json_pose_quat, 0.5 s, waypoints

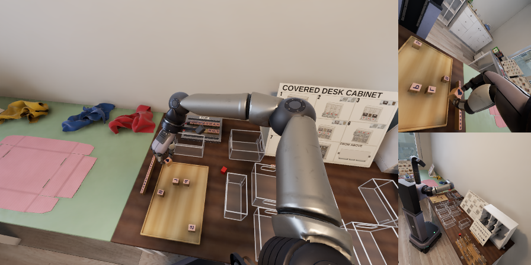R 448 -26 121, -1 2 -100, -49 87 3, 9, tips 13 23 104, 13 53 105, 6 38 53, -8 36 47. Base. Head -20 49. Camera 125 -28 611, 62 -22 -76, -34 -94 0
{"arm": {"position": [0.448, -0.026, 0.121], "rotation": [0.004, 0.251, -0.968, -0.013], "gripper": 0.009, "thumb": [0.013, 0.023, 0.104], "index": [0.013, 0.053, 0.105], "middle": [0.006, 0.038, 0.053], "ring": [-0.008, 0.036, 0.047]}, "base": [0.000, 0.000, 0.000], "head": [-0.349, 0.856]}

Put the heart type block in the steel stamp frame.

{"arm": {"position": [0.524, -0.084, 0.122], "rotation": [-0.008, -0.262, -0.965, -0.013], "gripper": 0.000, "thumb": [0.015, 0.035, 0.101], "index": [0.015, 0.041, 0.102], "ring": [-0.008, 0.035, 0.047]}, "head": [-0.346, 0.855]}
